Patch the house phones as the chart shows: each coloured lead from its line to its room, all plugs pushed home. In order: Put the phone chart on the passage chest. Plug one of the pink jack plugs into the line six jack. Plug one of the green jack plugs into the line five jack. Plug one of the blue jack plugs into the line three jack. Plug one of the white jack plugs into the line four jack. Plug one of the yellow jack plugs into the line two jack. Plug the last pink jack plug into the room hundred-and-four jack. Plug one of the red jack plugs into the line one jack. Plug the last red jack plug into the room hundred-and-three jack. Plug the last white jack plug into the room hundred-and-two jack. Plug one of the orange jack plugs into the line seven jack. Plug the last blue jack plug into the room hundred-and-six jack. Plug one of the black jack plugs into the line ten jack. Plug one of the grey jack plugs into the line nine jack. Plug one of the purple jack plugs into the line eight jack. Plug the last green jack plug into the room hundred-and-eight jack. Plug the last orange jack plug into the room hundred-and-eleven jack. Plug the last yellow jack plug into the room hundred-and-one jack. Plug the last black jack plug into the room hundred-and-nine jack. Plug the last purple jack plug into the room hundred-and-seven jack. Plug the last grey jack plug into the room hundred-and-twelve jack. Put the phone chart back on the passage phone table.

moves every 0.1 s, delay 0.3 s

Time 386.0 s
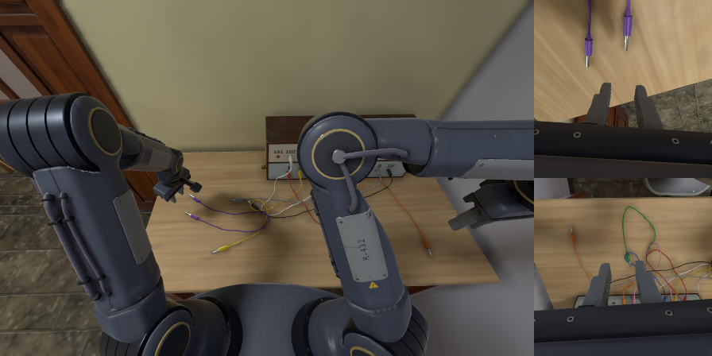C552 R598600295499599510401500490029e521550298 L418661351478597512454500411028e438543295 E500552

hold
R500500499
R500502502501498500500
R501505506502495501500
R501509509502493501500
R502511513503491501500
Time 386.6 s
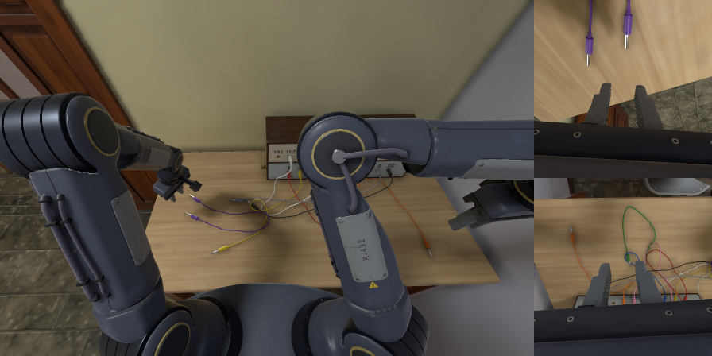C552 R598600295499599510401500489029e521550298 L418660351477597512454500411028e438543295 E500552

R500514517504488501500
R499517521505485502500
R496519525506483502500e505491491
R493521529508483502500e506491490
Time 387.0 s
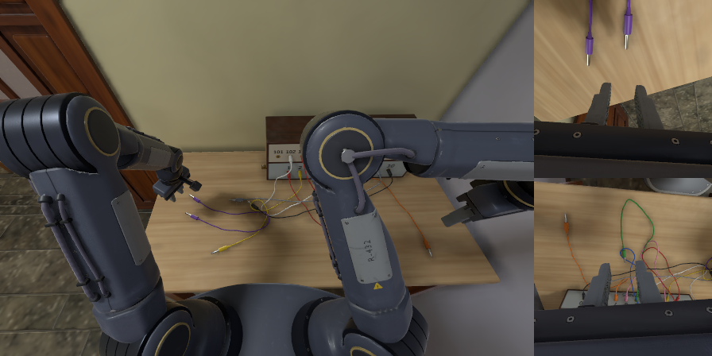C552 R598605301495599514403499476029e523548297 L418661351477597512454500411028e438543295 E500552

R489522532509481502500e506491489
R484524536510479502500e507491489
R478524539511478502500e508490488
R472523540513478502500e509490488
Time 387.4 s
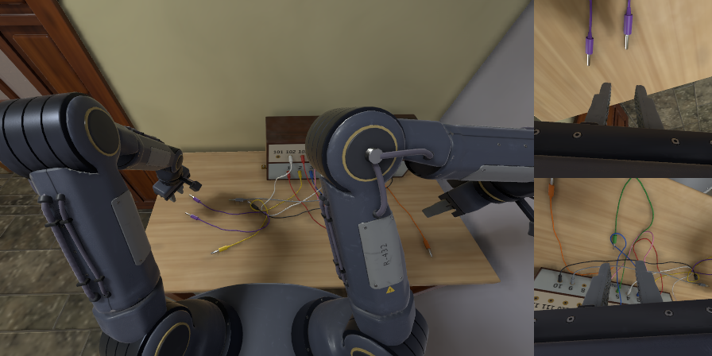C552 R596612311489597520410499456029e525546294 L418661351477597512454500411028e438543295 E500552

R465522540514477503500e511489487
R458519541515477503500e512489486
R450516540516477503500e513489484
R443513538517477503500e514490484
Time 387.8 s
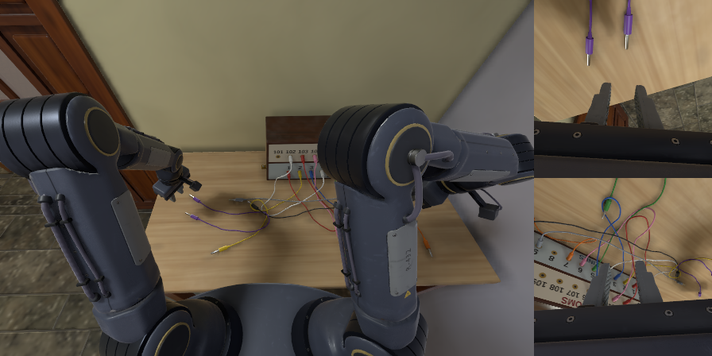C552 R584624330476592532432507427029e529541288 L419661351477597512454500411028e438543295 E500552

R437508534517478503500e515490484
R432503529517479504500e515491484
R427498523518480504500e516491483
R425493519519481504500e517492484
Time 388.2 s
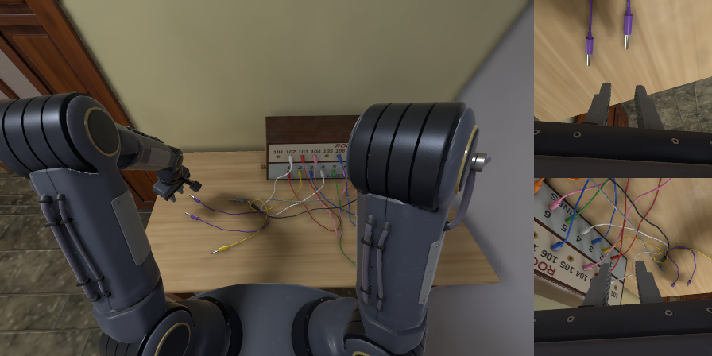C552 R561630346460582541458523412029e535537282 L418661351477597512454500411028e438543295 E500552

R428489516518485503500e517493486
R432486516518490502500e517494488
R440484516516496501500e515496490
R450485517513503501500e514497493
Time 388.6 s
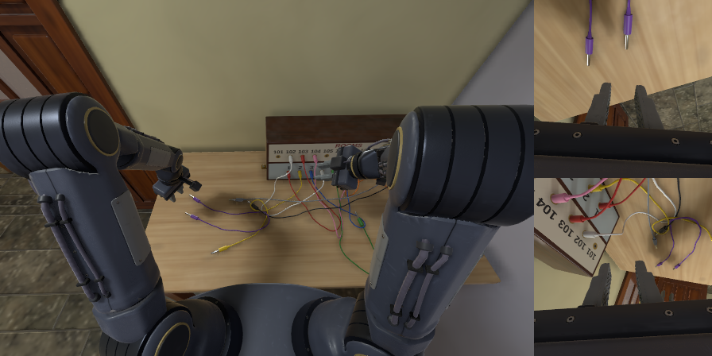C552 R535629354446570546478541411029e540534277 L419660351477597512454500411028e438543295 E500552

R463488517509510500500e512499497
R474494514504515499500e510499500
R482500507498517499500e508500501
R487506499493517498500e507501502
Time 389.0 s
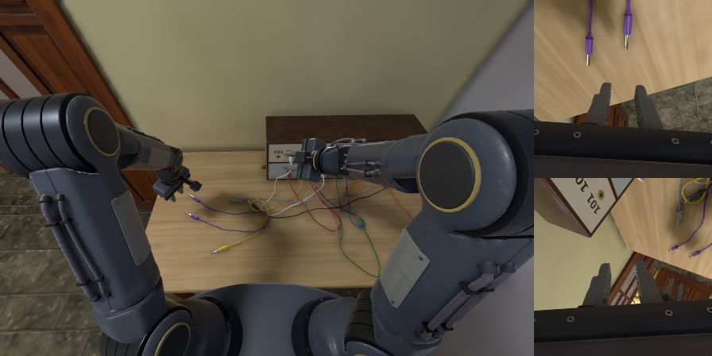C552 R512623361444559558479557421029e546532273 L419660351477597512454500411028e438543295 E500552

R488510490489516498500e506501503
R488514480485514497500e506500503
R488516471483510497500e505501503
R487515465482508497500
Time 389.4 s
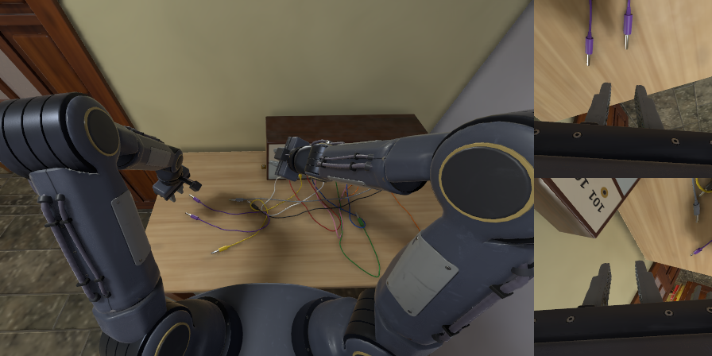C552 R503625363462565566461553425029e550532273 L419660351477597512454500411028e438543295 E500552

R485515459481506497500
R485512457481503497500
R486510456481501498500
R487507456482500498500e503501502
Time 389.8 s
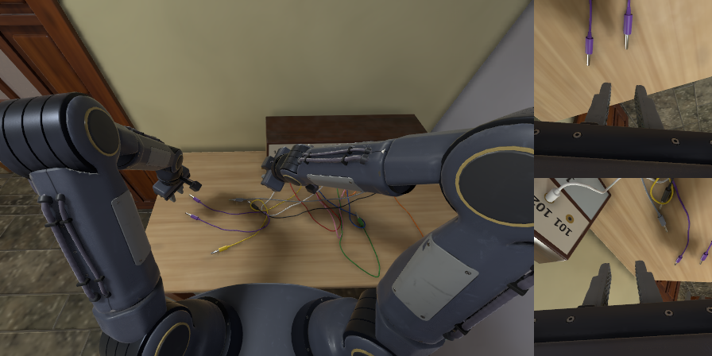C552 R499630351471580553454537420029e552532273 L419661351477597512454500411028e438543295 E500552

R488505456483498498500e501500501
R489502461485497498500
R492500466487498499500
R493499472489498499500
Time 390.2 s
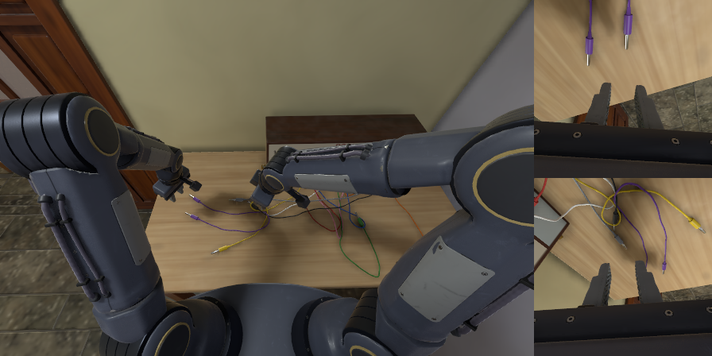C552 R493634333475592531454517413029e554532274 L419661351477597511454500411028e438543295 E500552

R495499478492498499500
R497499486495498500500
R499499492
R501499497499500500500
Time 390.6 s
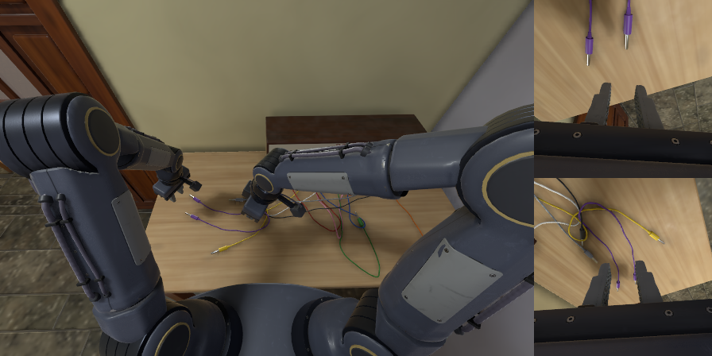C552 R489635320477596513457502410029e555533275 L419661351477597512454500411028e438543295 E500552

hold
R500500499
hold
R495503502501500501500 L499495495500502500500
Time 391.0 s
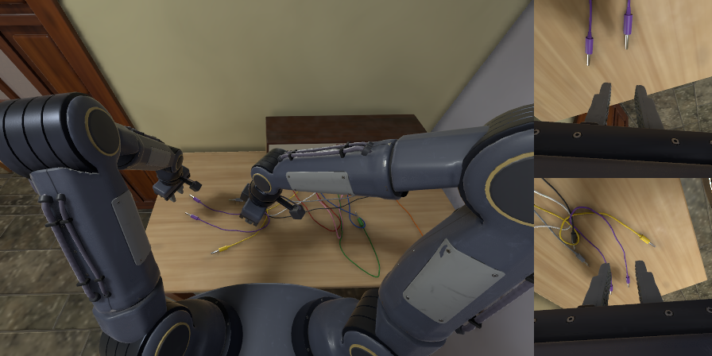C552 R489634318477597511458500409029e555533275 L419661351477597512454500411028e438543295 E500552

R484509507501500502500 L497485486500507500500
R470517513502500504500 L493473475499514499500
R457524518503500505500 L490462464499520498500
R449529522503500506500 L488453456498525497500
R446532524503500507500 L488449451497527497500
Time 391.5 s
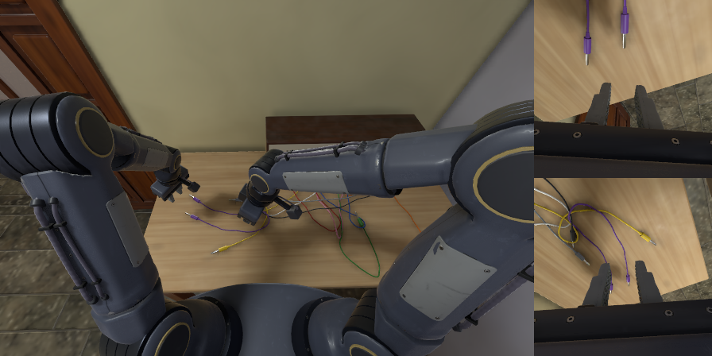C552 R484637320475596511458500409029e549534279 L418657347478597513449500414028e434539287 E500552

R447531525504500508500 L487449451496527498500
R446532526504500508500 L488448450496528499500
R446531525504500507500 L488448450496528499500
R447531524504500507500 L488447449496528499500
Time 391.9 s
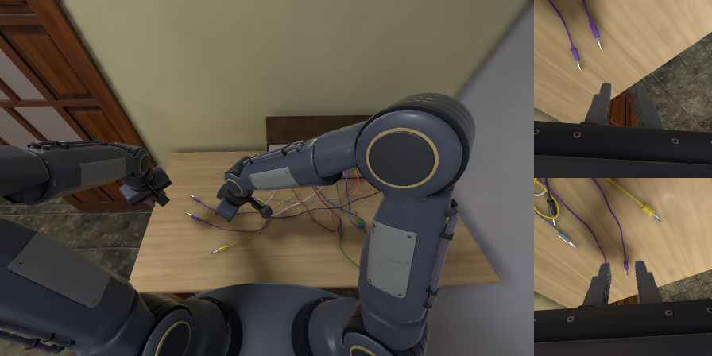C552 R467648328468594514458500409029e536540290 L414641333486598516426500433028e424534262 E500552

R454527521504500507500 L487448450495528499500
R465519516503500506500 L488451453495526499500
R478512511502500504500 L490457459496523500500
R490505505 L493467468497518500500
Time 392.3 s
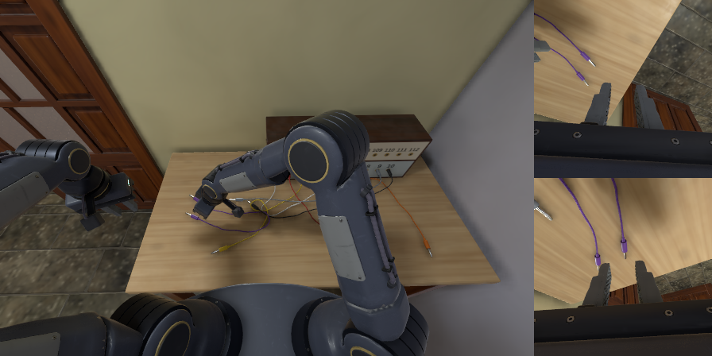C552 R444661339460590519458500409029e518554301 L408619312494599516405500467028e416539228 E500552

L496479479497511500500
L499489490498505500500
hold
hold
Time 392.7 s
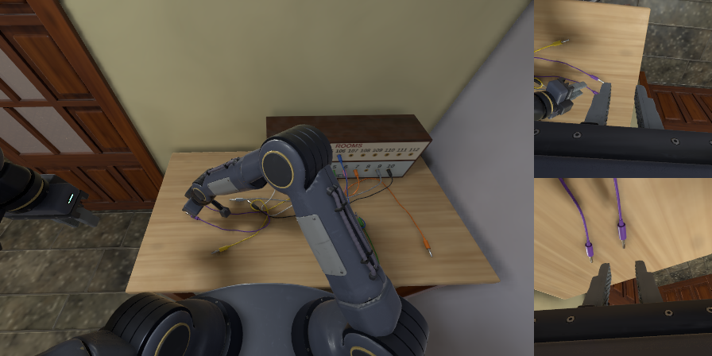C552 R434667343455587521458500409029e511562305 L404603296499599513400499499028e413548211 E500552

hold
hold
hold
L502499499
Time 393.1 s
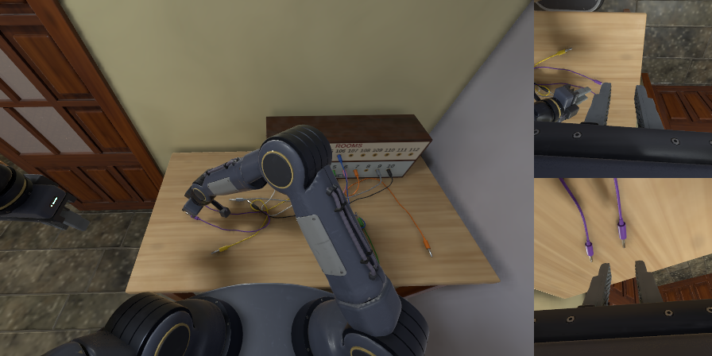C552 R434667344455587521458500409029e511562305 L403600294500599511400500504028e412549210 E500552

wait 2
L502500499
hold
R500500500
R497509501
R493521503
R489532504
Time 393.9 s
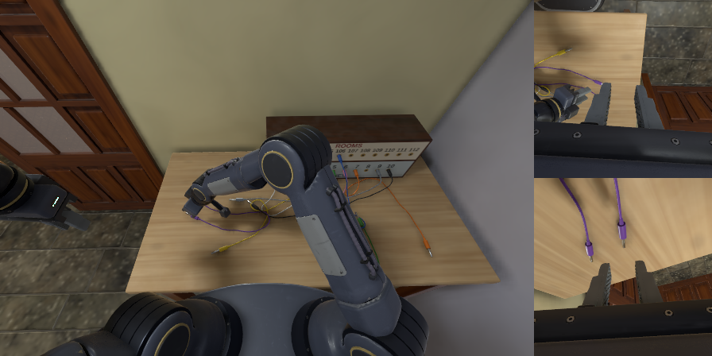C552 R434667344455587521458500409029e511562305 L403600294500599511400500504028e412549210 E500552

R488537505
R491534503 L501499499
R495527502
R498522500
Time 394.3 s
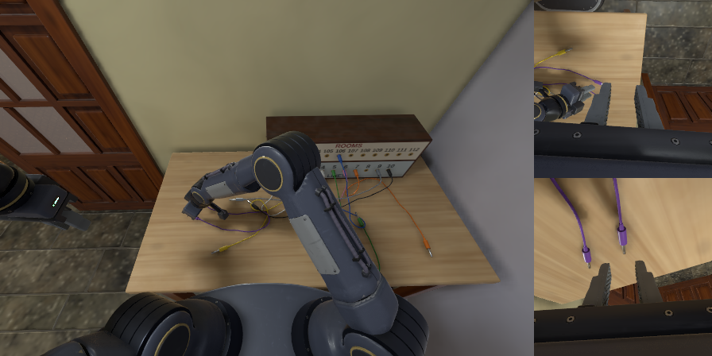C552 R431675345455587521458500409029e507569307 L403600294500599511400500504028e412549210 E500552

R500519500
R501512499
hold
hold
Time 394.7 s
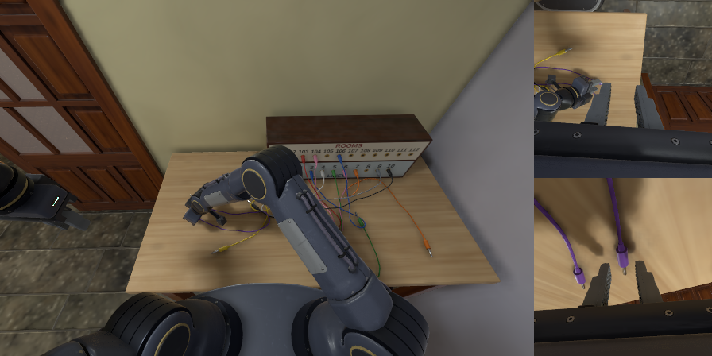C552 R428689346455587521458500409029e501580310 L403600294500599511400500504028e412549210 E500552

hold
R501499500500500500471
hold
R501499499
hold
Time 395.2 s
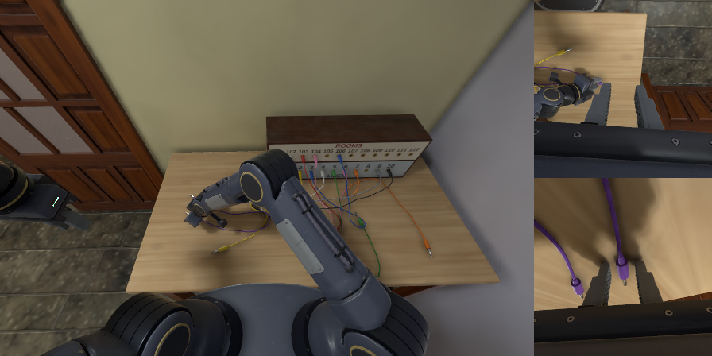C552 R428691346455587521458500409029e500581310 L403600294500599511400500504028e412549210 E500552

hold
hold
hold
hold
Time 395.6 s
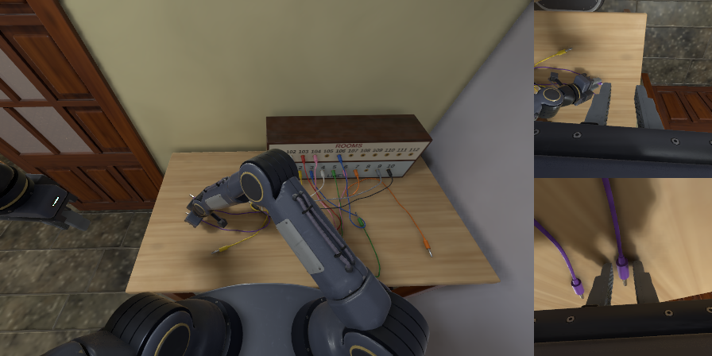C552 R428691346455587521458500409014e501581310 L403600294500599511400500504028e412549210 E500552

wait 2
R501485499
R502470499
R505458500
R511455500500501500500
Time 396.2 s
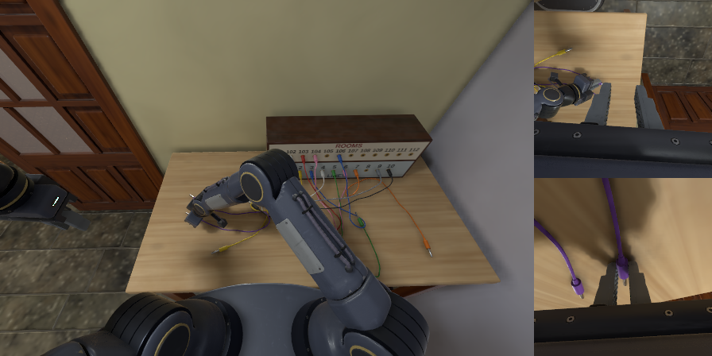C552 R428691346455587521458500409013e501581310 L403600294500599511400500504028e412549210 E500552

R521451502500502500500
R532448504500503500500
R539448505500503500500
R542448506500504500500
